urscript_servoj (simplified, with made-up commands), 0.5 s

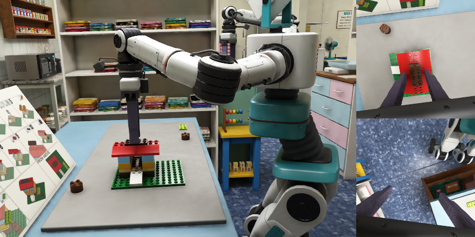R joints -7 114 30 112 -59 100 -147, 341 -377 1080, 0 0 -100, 0 100 0, 128. L joints 75 83 -60 108 -87 106 54, 375 444 965, 0 0 -100, 48 -88 0, 48. Torso joints 322. Base. Camera -87 1135 1222, 41 -88 -25, -91 -42 -3
right: servoj([-0.1270, 1.9862, 0.5279, 1.9537, -1.0370, 1.7443, -2.5716])
right: rq_move(0)
left: servoj([1.3167, 1.4533, -1.0422, 1.8876, -1.5141, 1.8416, 0.9370])
left: rq_move(160)
set_torso([0.322])
set_base([0.000, 0.000, 0.0000])

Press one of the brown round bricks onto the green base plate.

left: servoj([1.3548, 1.3496, -1.0177, 1.5344, -1.6367, 1.9119, 0.9036])
set_base([0.000, 0.000, -0.0001])
